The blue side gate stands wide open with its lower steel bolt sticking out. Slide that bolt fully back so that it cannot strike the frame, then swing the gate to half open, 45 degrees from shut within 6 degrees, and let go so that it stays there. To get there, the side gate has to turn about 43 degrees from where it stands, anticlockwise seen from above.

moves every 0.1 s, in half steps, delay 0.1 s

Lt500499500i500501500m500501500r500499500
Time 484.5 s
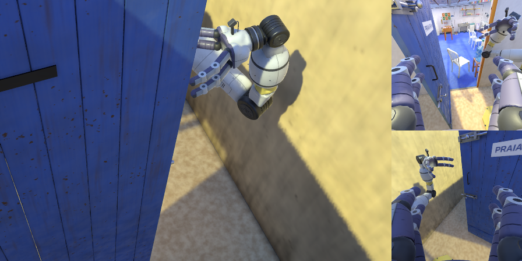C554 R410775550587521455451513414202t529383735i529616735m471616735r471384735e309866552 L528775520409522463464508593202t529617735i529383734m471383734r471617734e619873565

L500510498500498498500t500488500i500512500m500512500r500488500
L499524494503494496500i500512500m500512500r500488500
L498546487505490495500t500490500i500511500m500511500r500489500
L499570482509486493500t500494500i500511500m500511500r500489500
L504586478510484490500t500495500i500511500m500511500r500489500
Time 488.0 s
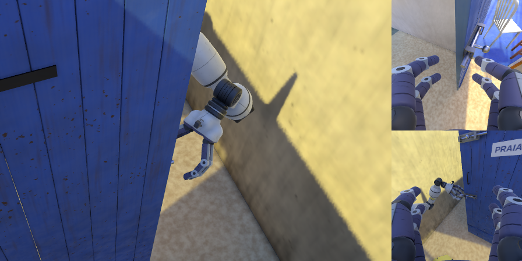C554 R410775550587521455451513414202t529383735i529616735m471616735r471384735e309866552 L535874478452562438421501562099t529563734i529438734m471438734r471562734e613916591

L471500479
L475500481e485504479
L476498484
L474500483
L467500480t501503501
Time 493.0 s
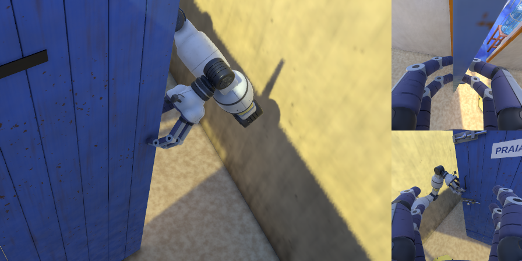C554 R410775550587521455452514414202t529383735i529616735m471616735r471384735e309866552 L504842491438566458440495580020t530526733i529481730m471479731r471525732e611884561

L432498573512494502500e513460494
L428498575514494502500e510454488
L424498572514496502500i500515495r500483493e491464472
L423500570513496504500e465478455
L422498565513496504500
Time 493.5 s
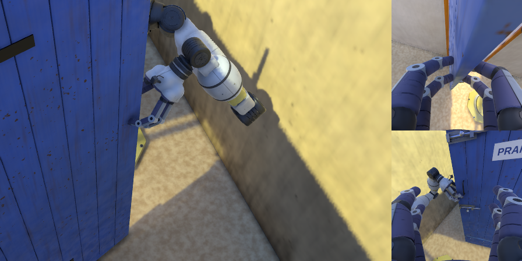C554 R410775550587521455452513414202t529383735i529616735m471616735r471384735e309866552 L486841510441568456433489574019t530527733i529482729m471480731r471526732e610876556

L418498563514496502500
L416498561514496502500
L412498560514494502500t500482493i500513497m500518493r500481492
L413498556516494503500
L411498554516494503500e403462426
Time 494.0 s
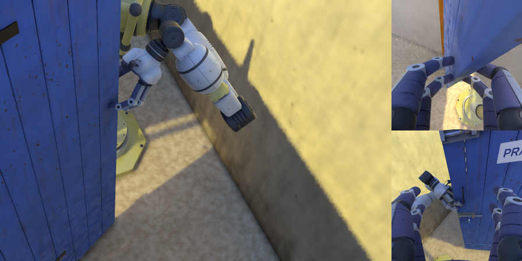C554 R410775551587521455452513414202t529383735i529616735m471616735r471384735e309866552 L465841526443569455427482566019t529527734i529482728m471480731r471526733e593866539

L410498549516496503500t500481492i500511498r500481491
L407498547516496503500
L407498543516494503500e423432452
L410498539516494503500e447414466
R500498500 L417498534516496503500i500509500r500480491e465406480
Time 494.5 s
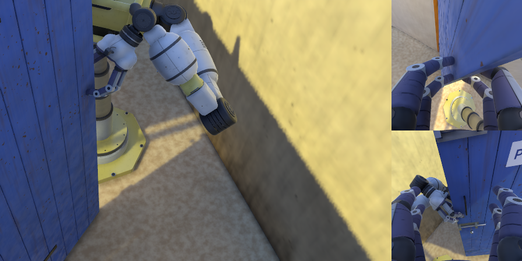C554 R410775551587521455452513414202t529383735i529616735m471616735r471384735e309866552 L442841538446571454421477557019t529528734i529483728m471480731r471527733e570847524

L424498527515498505500e471414491
L440498520515498505500e471448491
L453498514e469482491
L468498507513504504500e481504495
L484500501t500485494i500507500m500514494r500484493
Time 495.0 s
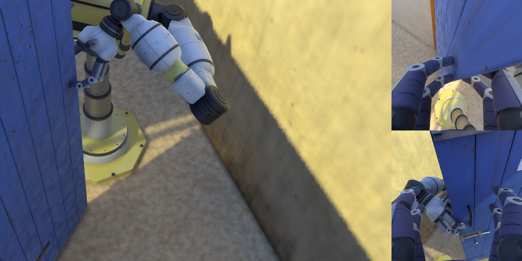C554 R410775550587521455452513414202t529383735i529616735m471616735r471384735e309866552 L427841544447572454419473552020t529528734i529483728m471480731r471528733e559831521

R500500500 L494500501510504502500t500495498i500503500m500505498r500494497
L500498502t500501500i500499500m500499500r500501500
L501496508t500503500i500497500m500497500r500503500
L505492515t500500499i500499500m500499500r500500499
L510482524506502501500t500501499i500498500m500498500r500501499e517470509
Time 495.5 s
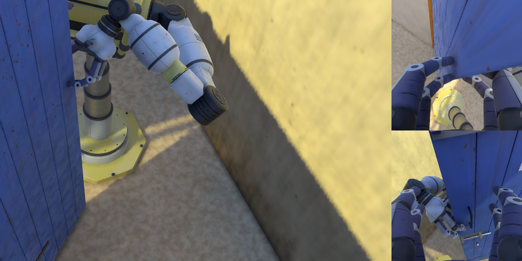C554 R410775550587521455452513414202t529383735i529616735m471616735r471384735e309866552 L427841546446573457419471552026t529532734i529480728m471477732r471530733e559831521

L515474531504500499500t500506500i500493502m500491501r500506500e526440515
L522464538505500495500t500521500i500476504m500476502r500520501e520428516
L529454542505502495500t500529501i500465505m500467503r500529502
L540448537505502493500t500521500i500470503m500473501
L549444531505500493500t500509500m500485500e538436529
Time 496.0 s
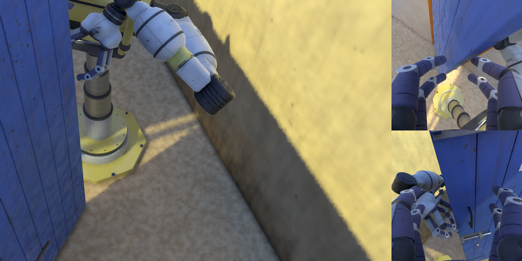C554 R410775550587521455452513414202t529383735i529616735m471616735r471384735e309866552 L434831556448576460419472551087t529560735i529447734m471445735r471557735e563815525

L561440523507500493500i500493501m500494500e567434544
L571440512i500497501e573456545
L579442500505500497500
L585448490503500496500i500499500
L579458487503500494500e574502539
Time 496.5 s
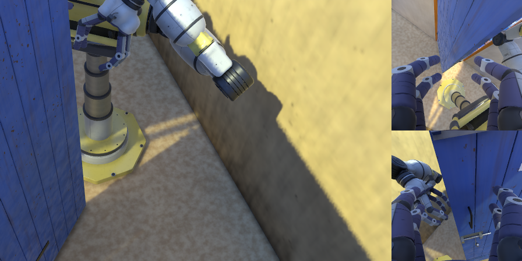C554 R410775550587520455452513414202t529383735i529616735m471616735r471384735e309866552 L452816559450578463418472551096t529561734i529440735m471440734r471560735e582807535

L569466486e580488553
L551476487e561486545
L534484490e534494526
L517494493
hold
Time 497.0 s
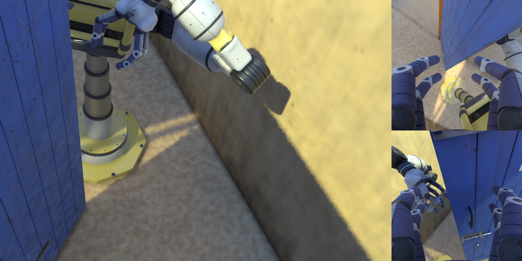C554 R410775550587521455451513414202t529383735i529616735m471616735r471384735e309866552 L465811556452580464418473550096t529561734i529439735m471440734r471560735e595807544

hold
hold
hold
hold
hold
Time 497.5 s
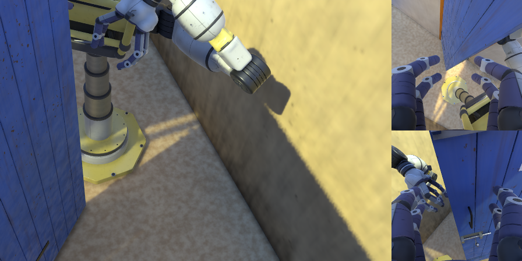C554 R410775550587521455452513414202t529383735i529616735m471616735r471384735e309866552 L465811556452580463417474550096t529561734i529439735m471440734r471560735e595806544

hold
hold
hold
hold
hold
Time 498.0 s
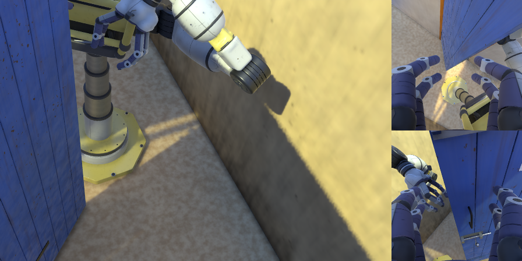C554 R410775550587521455452513414202t529383735i529616735m471616735r471384735e309866552 L465811556452580463417474550096t529561734i529439735m471440734r471560735e595806544

done
